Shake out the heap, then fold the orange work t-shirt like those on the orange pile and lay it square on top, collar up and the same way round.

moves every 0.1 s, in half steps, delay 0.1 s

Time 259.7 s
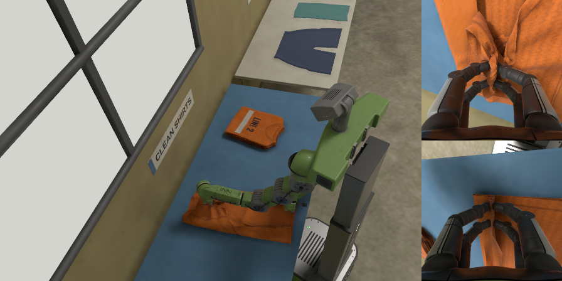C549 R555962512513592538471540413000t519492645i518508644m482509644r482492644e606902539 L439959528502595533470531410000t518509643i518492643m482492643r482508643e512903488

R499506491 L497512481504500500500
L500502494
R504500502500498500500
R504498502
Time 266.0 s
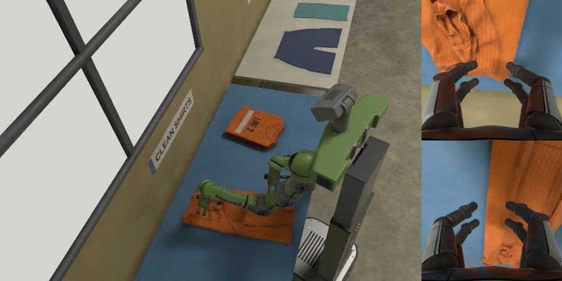C549 R527939532490599504496504400049t519468647i518532647m482533647r482467647e604900548 L431938504477597512469504405050t518533647i518467647m482467647r482532647e516905484

R442484536506466502500
R442484536506466502500 L504498502
R441486538507466505500
R441486538505466504500
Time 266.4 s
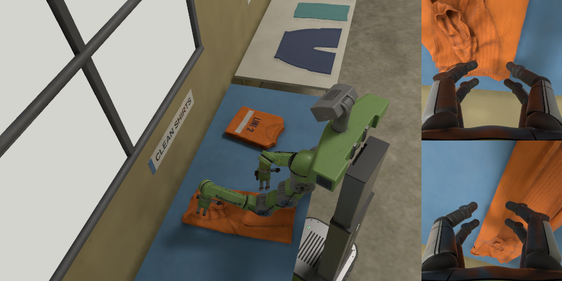C549 R513936540487599505521508403049t519468647i518532647m482533647r482467647e594896548 L431938504477597512469504405050t518533647i518467647m482467647r482532647e517905484

R441484538505466504500
R440484536507466505500
R438488530507466503500
R433492526506466500500
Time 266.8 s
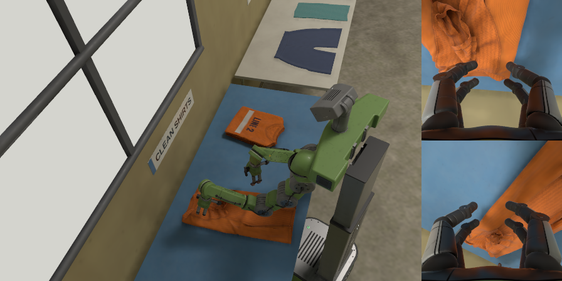C549 R500934548484599505545512412049t519468647i518532647m482533647r482467647e583892550 L431938504477597512469504405050t518533647i518467647m482467647r482532647e517905484

R430494523506466500500
R430494523508466501500
R432494524508466501500
R432494524506466502500
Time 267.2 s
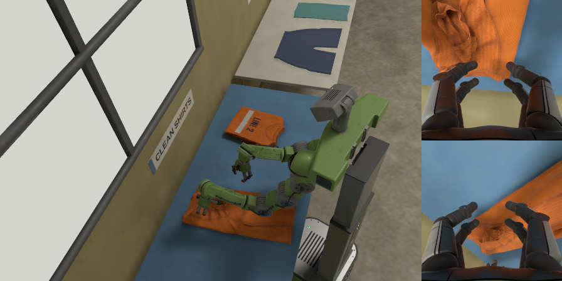C549 R484933553484598506566516427049t519468647i518532647m482533647r482467647e569885551 L431938504477597512469504405050t518533647i518467647m482467647r482532647e517905484

R430494523506466502500
R430494523506466502500
R430494523508466501500
R432494524508468501500
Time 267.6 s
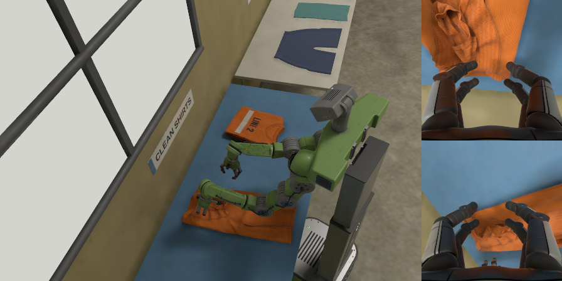C549 R468932559482598506583518447049t519468647i518532647m482533647r482467647e555874554 L431938504477597512469504405050t518533647i518467647m482467647r482532647e517905484

R438494520506470502500
R446496516506472502500
R458496513504478502500
R480494507
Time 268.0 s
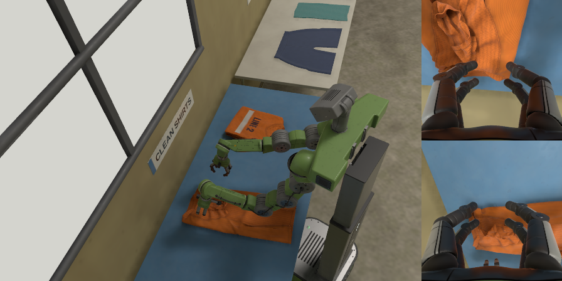C549 R454932563481598507592520468049t519468647i518532647m482533647r482467647e542859556 L431938504477597512469504405050t518533647i518467647m482467647r482532647e517905484

R499496502501498503500
hold
hold
R506498500
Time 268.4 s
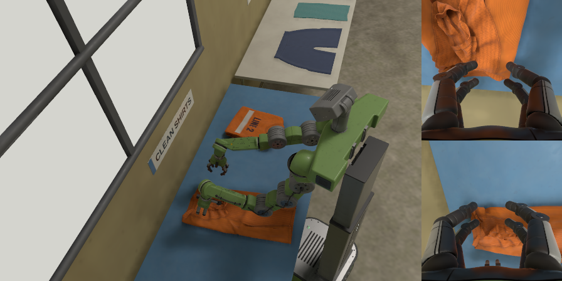C549 R452931564480598507593521470049t519468647i518532647m482533647r482467647e542858556 L431938504477597512469504405050t518533647i518467647m482467647r482532647e517905484

R509500504 L505498504 B500501501
R513498510500502500500 L507498509500502500500 B501502503
R518498514 L511498515 B502504505
R521498517500502500500 L513498521500502500500 B502505506
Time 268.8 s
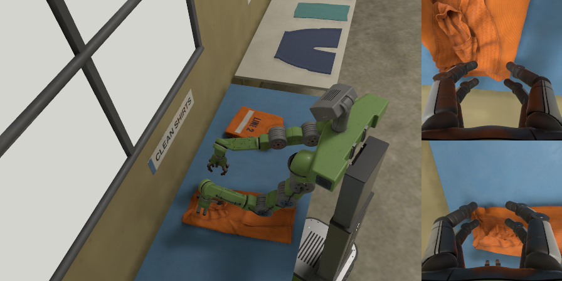C549 R453931564480598507593521470049t519468647i518532647m482533647r482467647e542861556 L432938504477597512468504405050t518533647i518467647m482467647r482532647e517906483

R523498523500504500500 L513498525500504500500 B503506508
R526498526500504500500 L516498528500504500500 B503507509
R530498532500504500500 L520498536500504500500 B504509511
R535500536500506500500 L523498540502506501500 B504510512
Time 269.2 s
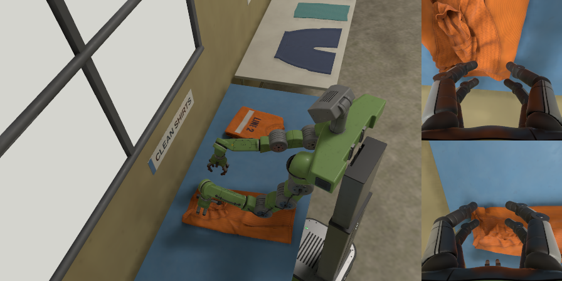C549 R453931564480598507593521470049t519468647i518532647m482533647r482467647e543867555 L432938505477597512468504405050t518533647i518467647m482467647r482532647e516906481

R536498539500506500500 L526498543502506501500 B505511513
R539498542500506500500 L526498547500506500500 B505512514
R542498545500506500500 L527498550500506500500 B505512516
R545500549500506500500 L530498553500506500500 B505513517
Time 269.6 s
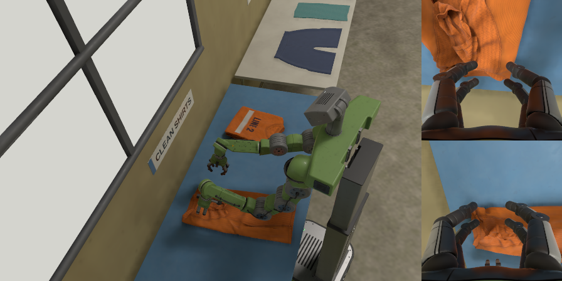C549 R453931564480598506593521469049t519468647i518532647m482533647r482467647e543874554 L431938505477597512468504405050t518533647i518467647m482467647r482532647e515907478

R546498551500508500500 L533498557500508500500 B506514517
R548498552501508498500 L532496559500508500500 B506515518
R548500552501508498500 L532498559500508500500 B506515519
R549500555500508500500 L534500559500508500500 B506515519
